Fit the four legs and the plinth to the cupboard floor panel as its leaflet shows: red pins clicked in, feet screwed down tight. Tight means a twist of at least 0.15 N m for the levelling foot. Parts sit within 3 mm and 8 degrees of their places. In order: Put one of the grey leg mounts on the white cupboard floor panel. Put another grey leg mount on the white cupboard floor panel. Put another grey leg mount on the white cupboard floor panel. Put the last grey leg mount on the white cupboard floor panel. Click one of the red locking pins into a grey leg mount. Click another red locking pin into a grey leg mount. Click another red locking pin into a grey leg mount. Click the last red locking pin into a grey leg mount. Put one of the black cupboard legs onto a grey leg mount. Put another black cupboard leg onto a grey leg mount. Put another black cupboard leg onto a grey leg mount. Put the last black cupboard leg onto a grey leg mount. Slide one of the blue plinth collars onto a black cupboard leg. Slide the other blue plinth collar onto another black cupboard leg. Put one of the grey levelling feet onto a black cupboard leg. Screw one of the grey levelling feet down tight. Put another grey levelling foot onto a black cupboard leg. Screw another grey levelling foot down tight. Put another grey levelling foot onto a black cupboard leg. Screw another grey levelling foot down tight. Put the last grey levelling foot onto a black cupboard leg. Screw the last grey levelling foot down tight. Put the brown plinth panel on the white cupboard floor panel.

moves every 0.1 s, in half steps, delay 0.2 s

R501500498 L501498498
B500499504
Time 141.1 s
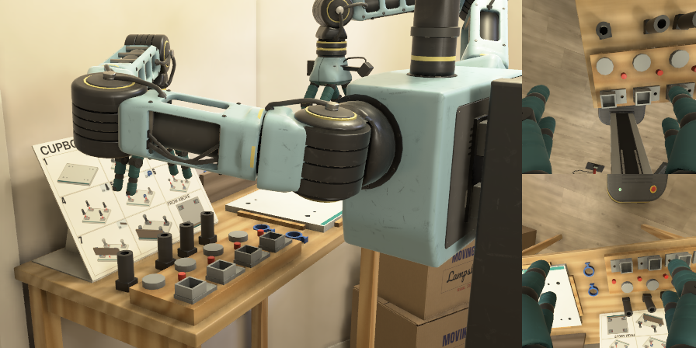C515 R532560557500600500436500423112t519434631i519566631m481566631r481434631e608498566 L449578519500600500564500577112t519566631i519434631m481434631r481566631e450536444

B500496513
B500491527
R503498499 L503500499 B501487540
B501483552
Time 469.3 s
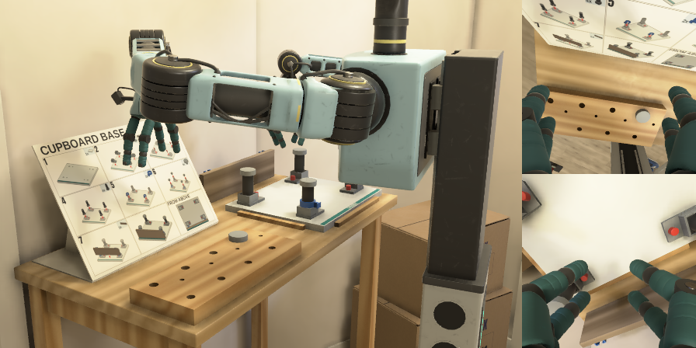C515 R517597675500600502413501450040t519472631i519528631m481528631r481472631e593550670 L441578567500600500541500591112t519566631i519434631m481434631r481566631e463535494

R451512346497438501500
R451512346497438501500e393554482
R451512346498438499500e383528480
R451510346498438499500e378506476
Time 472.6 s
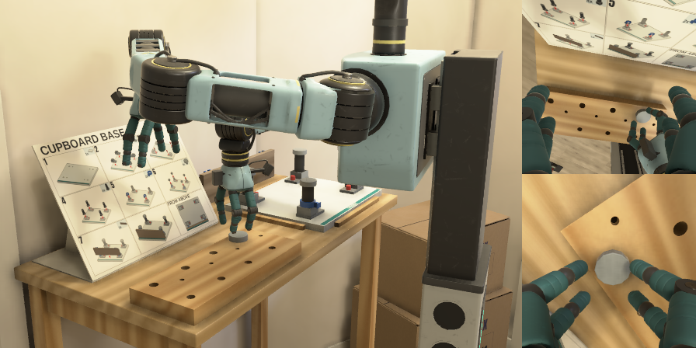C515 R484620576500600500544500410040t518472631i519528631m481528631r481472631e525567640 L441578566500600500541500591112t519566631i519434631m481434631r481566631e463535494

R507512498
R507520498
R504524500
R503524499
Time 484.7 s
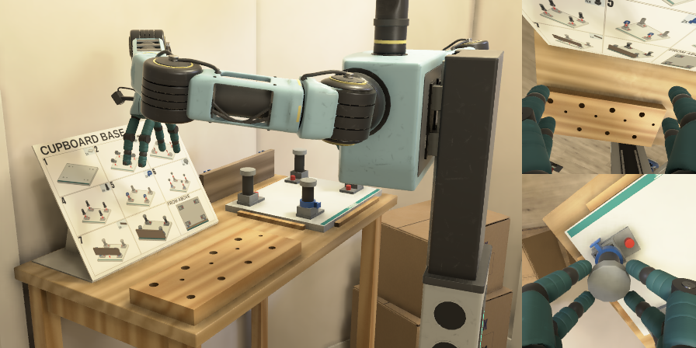C515 R567608683500600500413500450032t519476630i519524630m481524631r481477631e633537646 L441578567500600500541500591112t519566631i519434631m481434631r481566631e463535494

R501498498501362498500t500498500m500502500
R501498498501362498500m500502500r500498500e499506504
R501500496500362500500
R501498496500362500500t500499501i500501501
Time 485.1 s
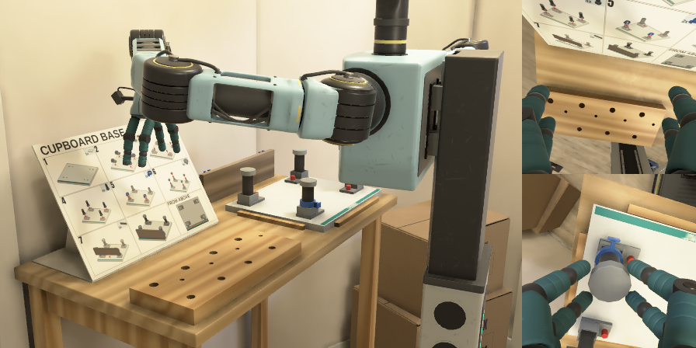C515 R567608683500600500479500402035t519474630i519526630m481526631r481474631e633536646 L441578567500600500541500591112t519566631i519434631m481434631r481566631e463535494

R501498496500362500500e500498500
R501498498502362501500
R501498498500364500500e499504502
R501498498500364500500
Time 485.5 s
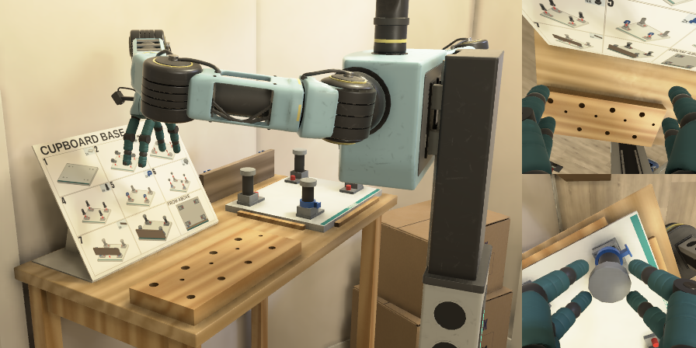C515 R567608683500600500560500420038t519473631i519527631m481526631r481474631e632536646 L441578567500600500541500591112t519566631i519434631m481434631r481566631e463535494

R501498496500362500500e497504503
R501500496500362500500
R501498496500362500500e500504500
R501498498500362500500
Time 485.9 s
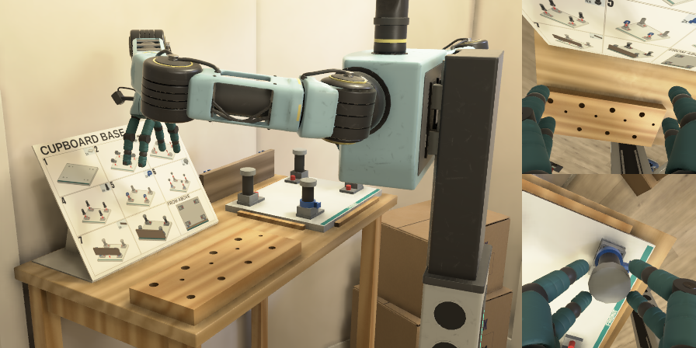C515 R567608683500600500600500491038t519473631i519527631m481526631r481474631e632536646 L441578567500600500541500591112t519566631i519434631m481434631r481566631e463535494

R501498498500362500500
R501498498500364500500e499502502
R501498496500364500500
R501498496499362502500
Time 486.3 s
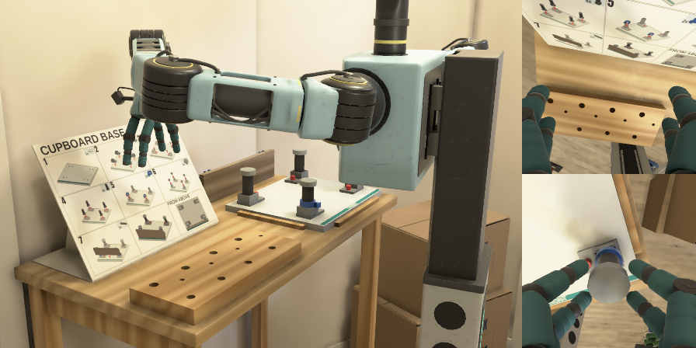C515 R567608683501600500573499569038t519473631i519527631m481526631r481474631e632536646 L441578567500600500541500591112t519566631i519434631m481434631r481566631e463535494

R501500496500370500500e500500500
R501500498500410500500
R501498498500454500500
hold
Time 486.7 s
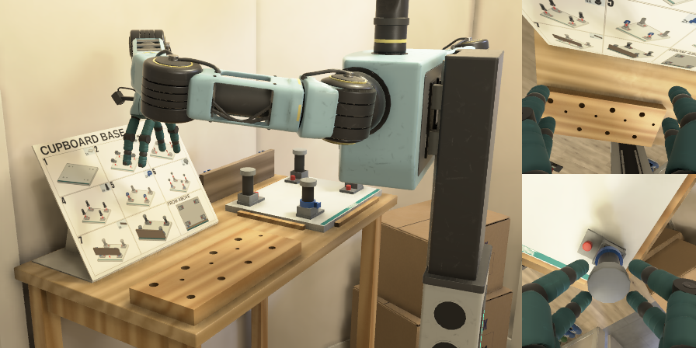C515 R567608683500600500500500600038t519473631i519527631m481526631r481474631e633536646 L441578567500600500541500591112t519566631i519434631m481434631r481566631e463535494

hold
hold
R501498498500502500500t500506500i500495500m500496501r500505501
Rr500505501
R501498498500506500500t500506500i500495500m500496500r500505500
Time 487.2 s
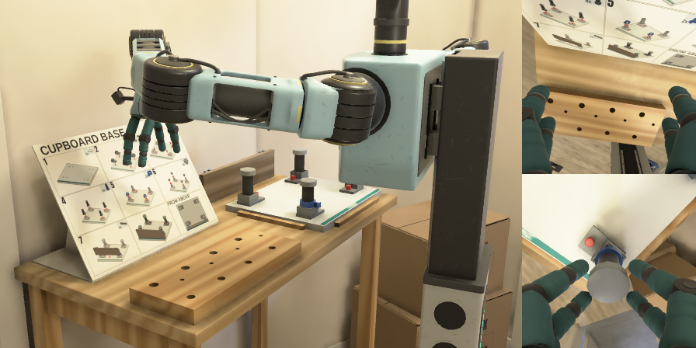C515 R567608683500600500488500599038t519473631i519527631m481526631r481474631e633536646 L441578567500600500541500591112t519566631i519434631m481434631r481566631e463535494

R501500496500516500500t500506500i500495500m500495500r500506500
R501500496500550500500t500506500i500495500m500494500r500506500
R501500496500588500500t500502499i500498499m500499499r500502499e499502502
R501498498500616500500t500505498i500491497m500491497r500508497
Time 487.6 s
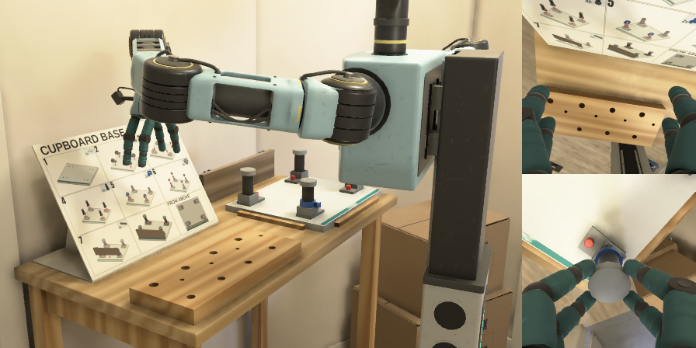C515 R567608683500600500495500600025t519480632i519522631m481522631r481479632e632536646 L441578567500600500541500591112t519566631i519434631m481434631r481566631e463535494

R501500498502626501500t500510496i500484494m500484494r500516494e500502500
R501500498502626501500t500513495i500480492m500479492r500520492
R501498496502626501500m500481493e497504501
R501498498500626500500
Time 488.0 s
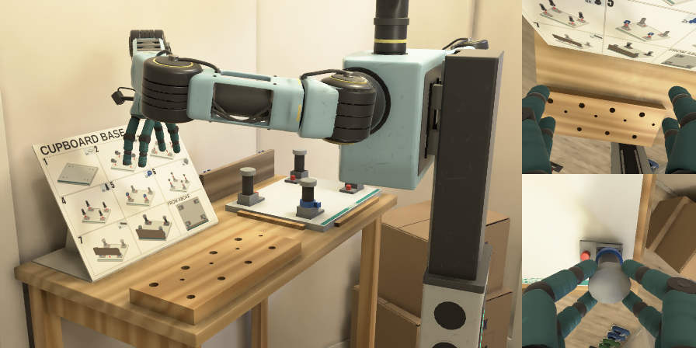C515 R567608683500600500559500581022t519481631i519520631m481520631r481481631e632536646 L441578567500600500541500591112t519566631i519434631m481434631r481566631e463535494

R501498498500628500500e502504501
R501498498500628500500
R501498498500628500500
R501498496500626500500e497502503
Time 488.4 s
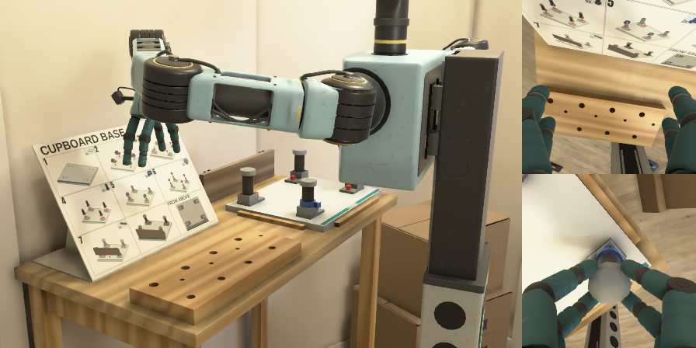C515 R567608683500600500599500516021t519482630i519519630m481520630r481481631e632536646 L441578567500600500541500591112t519566631i519434631m481434631r481566631e463535494

R501498496502626501500
R501498498502626501500e500506500
R501498498502628501500
R501498498500628500500
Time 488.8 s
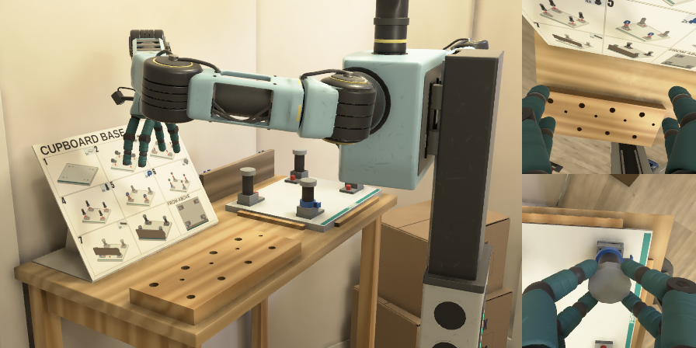C515 R567608683500600500582500442021t519482630i519519630m481520630r481481631e633536646 L441578567500600500541500591112t519566631i519434631m481434631r481566631e463535494

R499500497500628500500e502502501
R499500497500626500500
R501498498500626500500
R501498498500626500500e499500502
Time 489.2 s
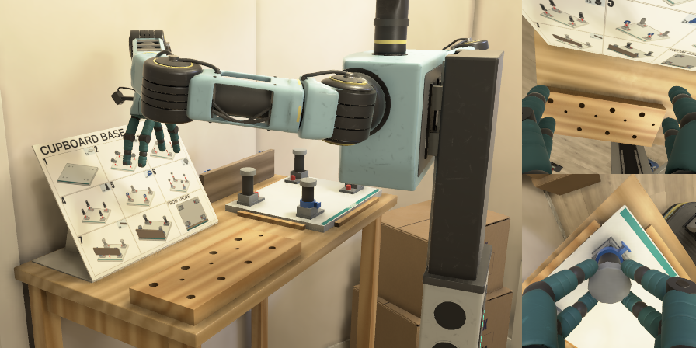C515 R567608683500600500517500401021t519482630i519519630m481520630r481481631e632536646 L441578567500600500541500591112t519566631i519434631m481434631r481566631e463535494

R501498498502628501500
R501498498502628501500e503506499
R501498496502628501500
R501498498500626500500
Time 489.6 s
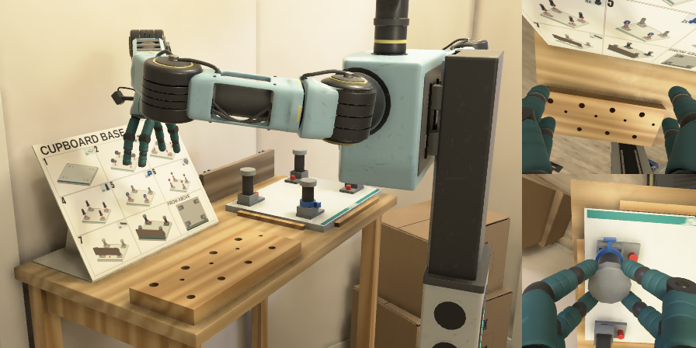C515 R567608683500600500443500418021t519482630i519519630m481520630r481481631e632537646 L441578567500600500541500591112t519566631i519434631m481434631r481566631e463535494

R501498498500620500500e499502502
R501498498500584500500
hold
hold
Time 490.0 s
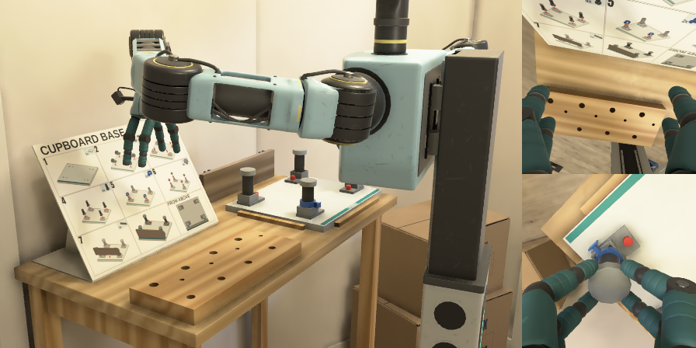C515 R567608683501600500402501479021t519482630i519519630m481520630r481481631e632537646 L441578567500600500541500591112t519566631i519434631m481434631r481566631e463535494

hold
R501498498502500501500
hold
hold
R501498498500498500500t499508497i500486495m500486495r500515494
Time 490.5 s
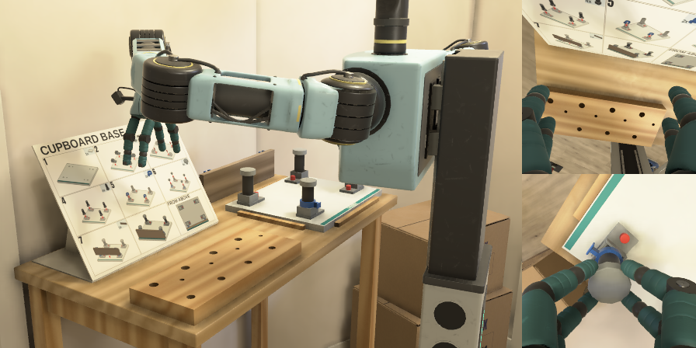C515 R567608683500600500401500489021t519482630i519519630m481520630r481481631e632537646 L441578567500600500541500591112t519566631i519434631m481434631r481566631e463535494

R501498498500496500500t500503500i500495499m500495499r500505499
R501498498500490500500t500499500i500501500m500501500r500499500
R501498496502480501500t500497500i500503500m500503500r500497500
R501498496502444501500t500495500i500505500m500505500r500495500
R501498496500404500500t500492500i500507500m500507500r500493500e503502499
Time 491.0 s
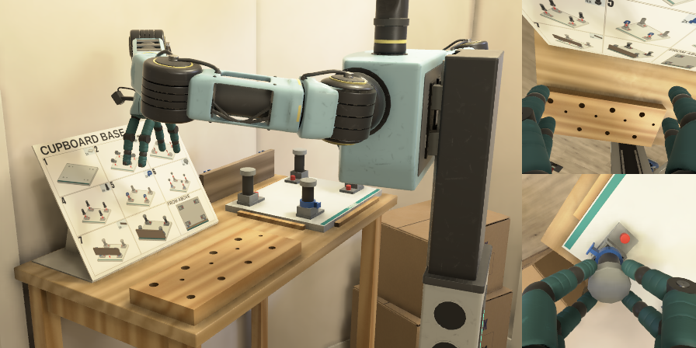C515 R567608683500600500401500487023t519481631i519520631m481521631r481480631e632537646 L441578567500600500541500591112t519566631i519434631m481434631r481566631e463535494

R501498496500374500500t499493500i500507500m500506500
R501500498500364500500t499496500i500503500m500502500r500497500
R501500498500362500500e499502502
R501498498500362500500
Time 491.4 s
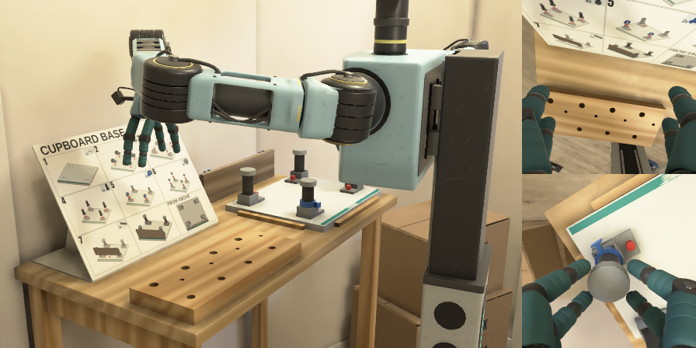C515 R567608683500600500419500442037t519474631i519527631m481527631r481474631e633537646 L441578567500600500541500591112t519566631i519434631m481434631r481566631e463535494

R501498496500362500500
R501498496500364500500e497500503
R501498496501364498500
R501498498500362500500e499504502
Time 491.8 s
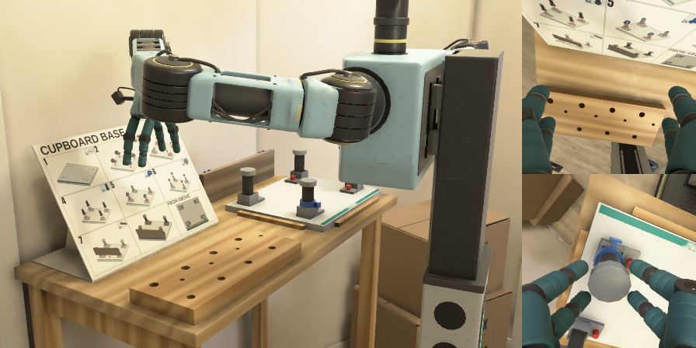C515 R567608683500600500490500401039t518473631i519528631m481527631r481473631e632537646 L441578567500600500541500591112t519566631i519434631m481434631r481566631e463535494

R501498498502362501500
R501498498500362500500e499504502
R501498496502362501500
R501498496500362500500
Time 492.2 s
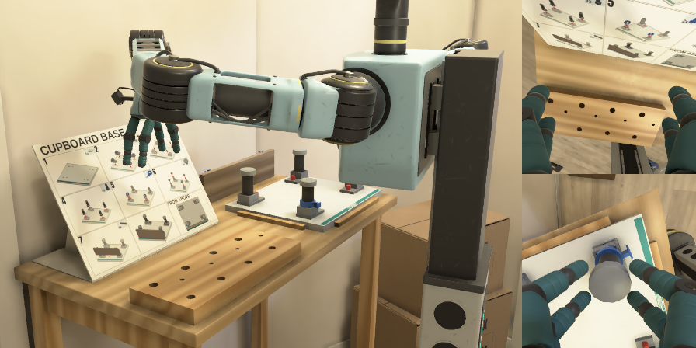C515 R567608683500600500567500426039t518473631i519528631m481527631r481473631e632537646 L441578567500600500541500591112t519566631i519434631m481434631r481566631e463535494

R501498496500364500500e503500499
R501498498500364500500
R501498498500362500500
R501500498500362500500e499502502
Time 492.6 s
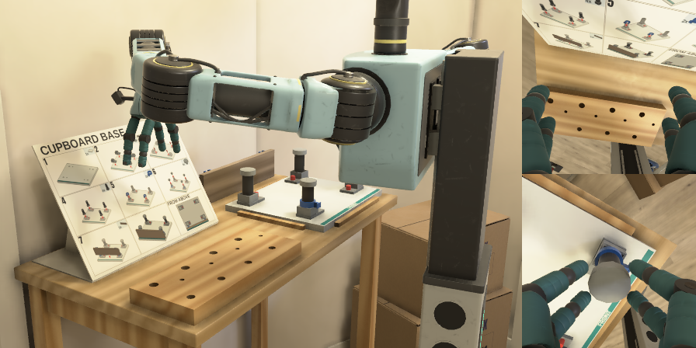C515 R567608683500600500600500501039t518473631i519528631m481527631r481473631e632536646 L441578567500600500541500591112t519566631i519434631m481434631r481566631e463535494

R501500496500362500500
R501498498500364500500
R503498499500362500500e503502499
R501498498500370500500
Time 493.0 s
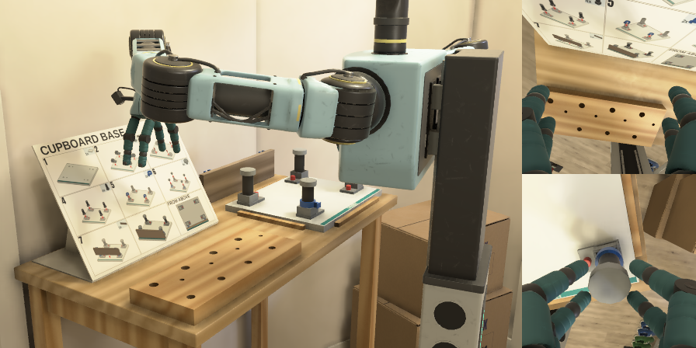C515 R567608683500600500565500576039t518473631i519528631m481527631r481473631e632536646 L441578567500600500541500591112t519566631i519434631m481434631r481566631e463535494

R501498496500410500500
R501498496500454500500
hold
hold
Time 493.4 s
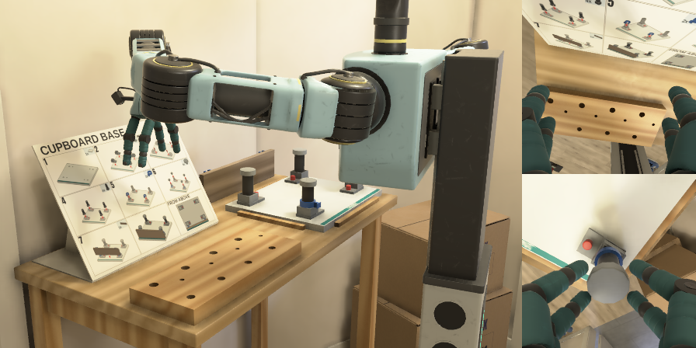C515 R567608683500600500495500600039t518473631i519528631m481527631r481473631e632536646 L441578567500600500541500591112t519566631i519434631m481434631r481566631e463535494

hold
R501498498500502500500t500504500i500496500m500495500r500505500
hold
R501498498500506500500t500504500i500496500r500505500
R501500496500516500500t500504500i500496500m500495500r500506500
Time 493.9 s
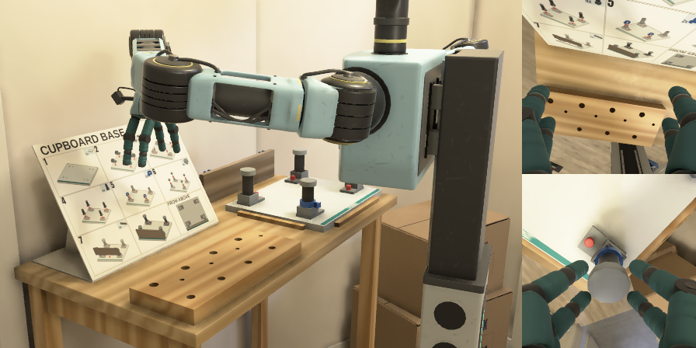C515 R567608683500600500489500599038t518473631i519527631m481527631r481473631e632536646 L441578567500600500541500591112t519566631i519434631m481434631r481566631e463535494

R501500496500550500500t500504500i500496500m500495500r500506500
R501500498500588500500t500504500i500496500r500506500e499504502
R501498498502616501500t501500500i500499500m500499500r500502499
R501498498502626501500t500505498i500493498m500492497r500509497e500506500
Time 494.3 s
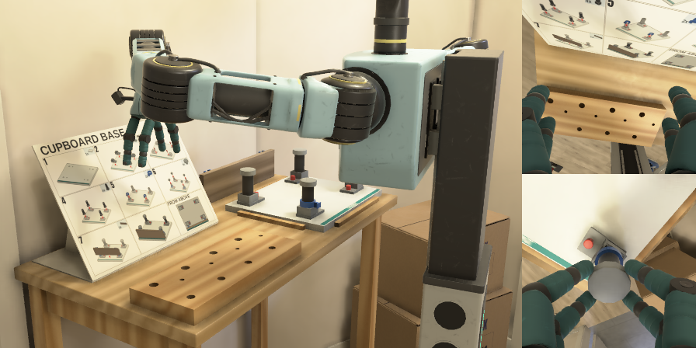C515 R567608683500600500500500600028t518478631i519522631m481521631r481479631e632536646 L441578567500600500541500591112t519566631i519434631m481434631r481566631e463535494

R501500498502626501500t500509497i500485495m500484494r500516494
R501500498500626500500t500513496i500481493m500479492r500520492
R501498498500626500500t500511496m500481493e499500502
R501498498500628500500
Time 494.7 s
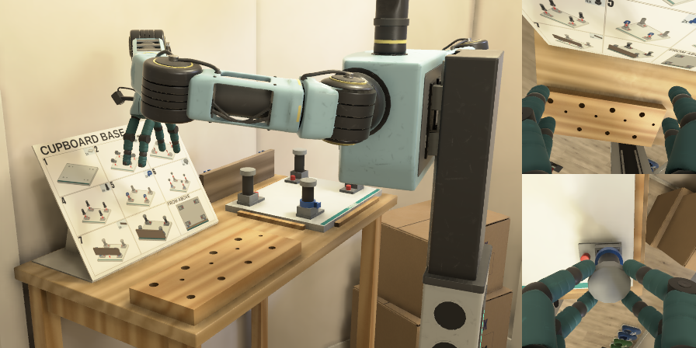C515 R567608683500600500567500574025t519480630i519521631m481520631r481481631e632536646 L441578567500600500541500591112t519566631i519434631m481434631r481566631e463535494

R501498498502628501500e503506499
R501498496502626501500
R501498496502626501500
R501500496500626500500e499502502
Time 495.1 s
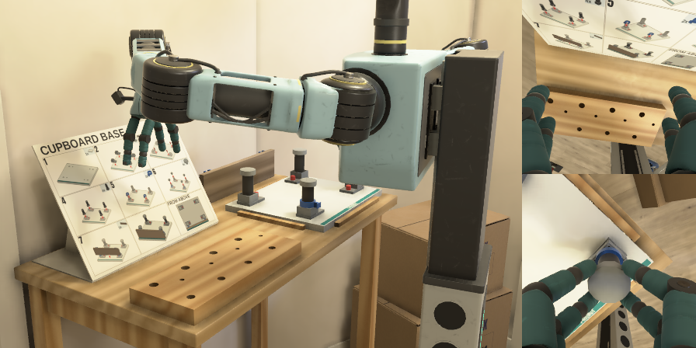C515 R567609683500600500600500506023t519481630i519520630m481519630r481481631e632536646 L441578567500600500541500591112t519566631i519434631m481434631r481566631e463535494

R501498498500628500500
R499498497500628500500
R501498498502626501500e500506500
R501498498502626501500
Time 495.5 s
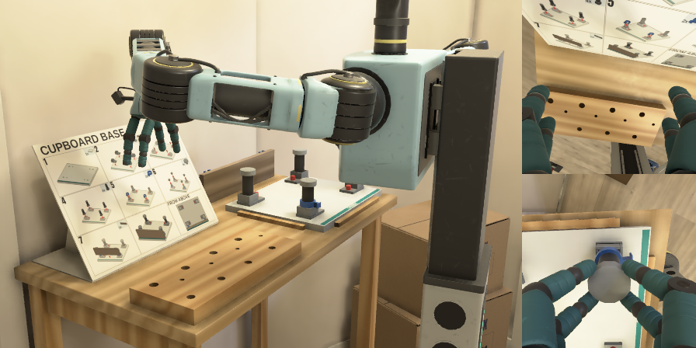C515 R567609683500600500575500434023t519481630i519520630m481519630r481481631e632537646 L441578567500600500541500591112t519566631i519434631m481434631r481566631e463535494

R501498498502626501500
R501498498500628500500e502500501
R501500498499628502500
R501500498499626502500
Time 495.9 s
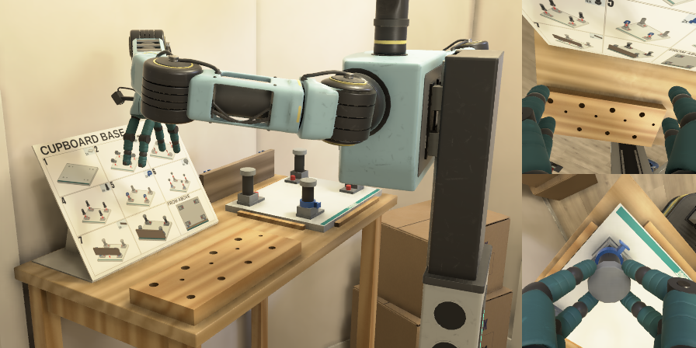C515 R567609683500600500508500400023t519481630i519520630m481519630r481481631e633537646 L441578567500600500541500591112t519566631i519434631m481434631r481566631e463535494

R501500498502626501500e497502503
R501498498500626500500
R501498498500628500500e497506503
R501498498500620500500
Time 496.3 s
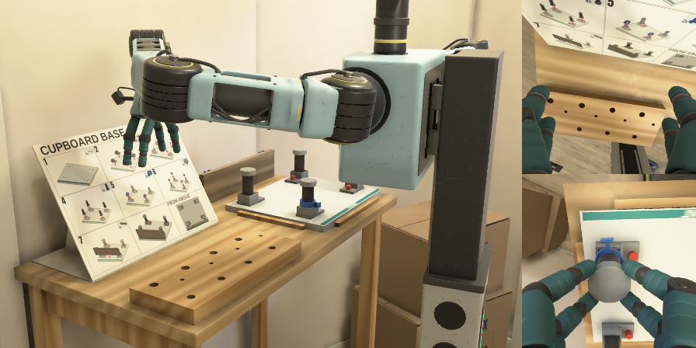C515 R567609683500600500436500424023t519481630i519520630m481519630r481481631e632537646 L441578567500600500541500591112t519566631i519434631m481434631r481566631e463535494

R501498498502584501500
R501498498502542501500
hold
Rt499506499i501488496m501488496r501513496
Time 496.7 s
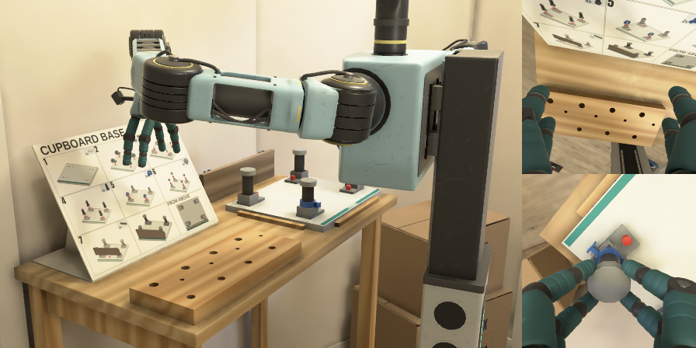C515 R567609683500600500401500484023t519481630i519520630m481519630r481481631e632537646 L441578567500600500541500591112t519566631i519434631m481434631r481566631e463535494

Ri501488496m501488496r501513496
Rt499505499i501491497m501491497r501510497
R501498496500498500500t500502499i500497499m500497499r500504499
R501498496500496500500t500500499i500501500m500501500r500499500
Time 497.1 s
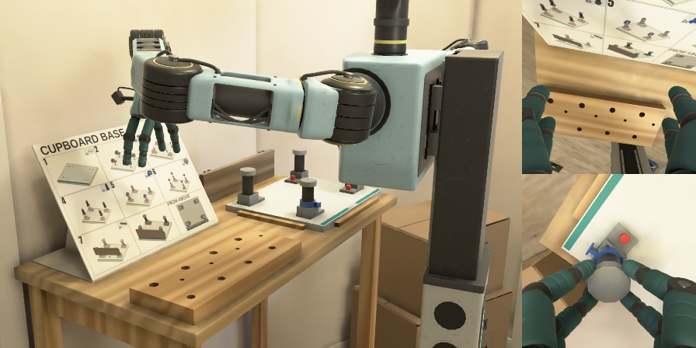C515 R567609683500600500401500489024t519480630i519520630m481519631r481481631e632537646 L441578567500600500541500591112t519566631i519434631m481434631r481566631e463535494

R501498498500490500500t500497500i500503500m500503500r500497500
R501498498500480500500t500496500i500505500m500504500r500496500
R501498498500444500500i500504500e499502502
R501498496500404500500
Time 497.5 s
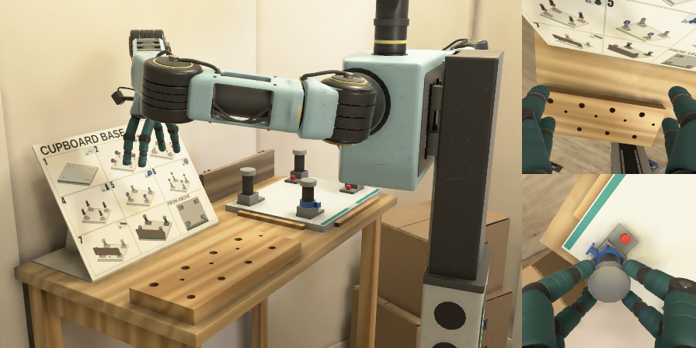C515 R567609683500600500401500487027t519479630i519522631m481521631r481479631e632537646 L441578567500600500541500591112t519566631i519434631m481434631r481566631e463535494

R501498496500374500500i500501500m500502500r500498500e503504499
R501498496502364501500t500499500i500501500m500502500r500497499
R501498498500362500500t500498500m500502500
R501498498500364500500t500498501m500502500r500498500e499500502
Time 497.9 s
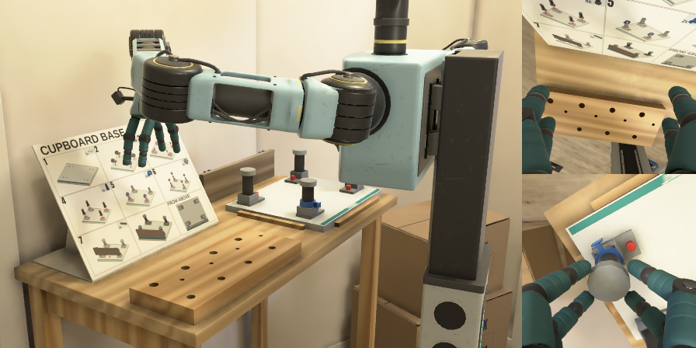C515 R567609683500600500419500442034t519475630i519526631m481524631r481476631e632537646 L441578567500600500541500591112t519566631i519434631m481434631r481566631e463535494

R501500498500364500500
R499498497500362500500e502504501
R501498496500362500500
R501498496500362500500i500501500
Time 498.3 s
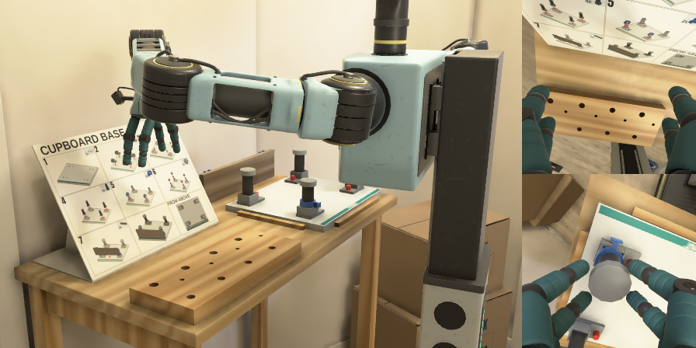C515 R567609683500600500489500401037t519473631i519526631m481527631r481473631e632537646 L441578567500600500541500591112t519566631i519434631m481434631r481566631e463535494

R501498496502364501500e497500501
R501498496502364501500
R501498498502362501500e500504500
R501500498500362500500
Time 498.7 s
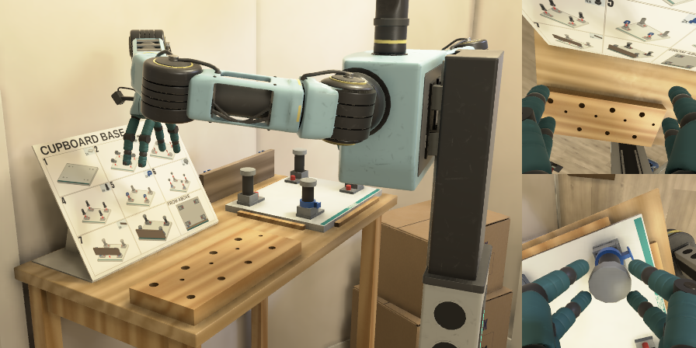C515 R567609683500600500567500426037t519473631i519527631m481527631r481473631e632536646 L441578567500600500541500591112t519566631i519434631m481434631r481566631e463535494

R501498498500362500500e499504502
R501498496500364500500
R501498496500364500500
R501498496500362500500e499500502
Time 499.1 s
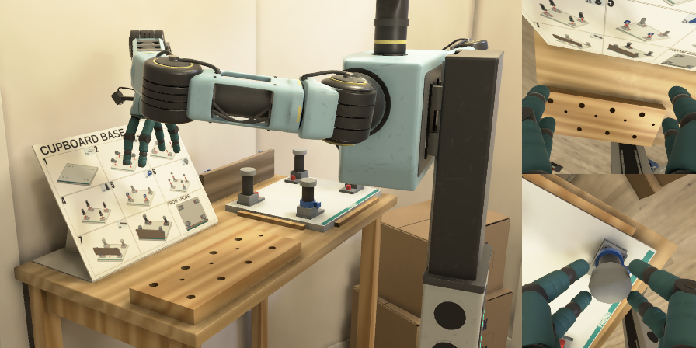C515 R567609683500600500600500501038t519473631i519527631m481527631r481473631e632536646 L441578567500600500541500591112t519566631i519434631m481434631r481566631e463535494

R501498498500362500500
R501498498500362500500e499504502
R503500499500364500500
R501498498500370500500
